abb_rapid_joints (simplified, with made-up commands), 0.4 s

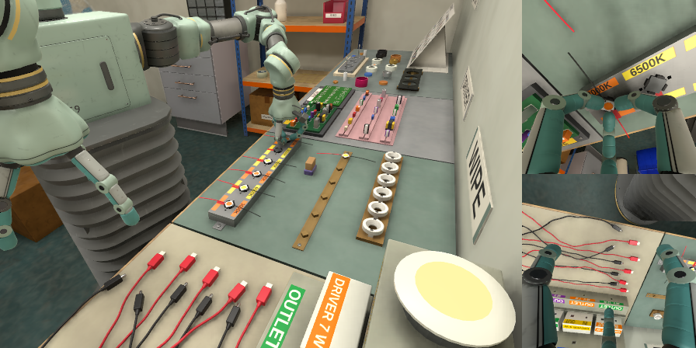R joints 100 34 -79 111 -122 128 125, 433 -132 224, 0 0 -100, 0 100 0, 142, tips 0 -82 147, 71 41 147, -71 41 147. L joints 80 94 -96 132 -135 100 -63, 267 461 29, -4 10 -99, 31 -95 -11, 17, tips 0 17 132, 15 -8 133, -14 -8 133. Torso joints 309. Base. Camera 837 -156 470, -62 55 -56, 69 72 -6
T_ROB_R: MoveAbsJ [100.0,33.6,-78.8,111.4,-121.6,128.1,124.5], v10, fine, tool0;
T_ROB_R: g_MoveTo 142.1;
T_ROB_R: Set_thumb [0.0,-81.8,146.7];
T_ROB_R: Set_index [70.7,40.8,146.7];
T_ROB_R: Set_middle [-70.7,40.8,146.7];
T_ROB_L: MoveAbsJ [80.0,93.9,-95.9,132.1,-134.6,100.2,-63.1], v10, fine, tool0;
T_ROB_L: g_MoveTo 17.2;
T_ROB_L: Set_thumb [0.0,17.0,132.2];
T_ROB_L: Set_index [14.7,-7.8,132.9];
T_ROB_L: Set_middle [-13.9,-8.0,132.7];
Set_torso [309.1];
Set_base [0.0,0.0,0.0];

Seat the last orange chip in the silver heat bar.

T_ROB_L: MoveAbsJ [79.9,93.8,-95.9,132.3,-134.7,100.2,-62.8], v10, fine, tool0;
T_ROB_L: g_MoveTo 20.8;
T_ROB_L: Set_thumb [0.0,19.5,132.3];
T_ROB_L: Set_index [17.2,-8.8,133.1];
T_ROB_L: Set_middle [-16.0,-9.5,133.0];
Set_base [0.0,0.1,0.0];
